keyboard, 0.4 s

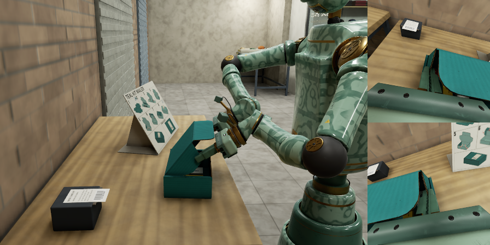R 60 384 1157, -84 53 7, 9 1 100, 2. L 49 384 940, -84 54 4, 3 -2 100, 2. Base. Camera 525, 0 27 96, 100 0 0

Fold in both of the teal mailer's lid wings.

R> d15 f35 s2 i1 j18 x1 L> d15 f35 i1 j18 x2
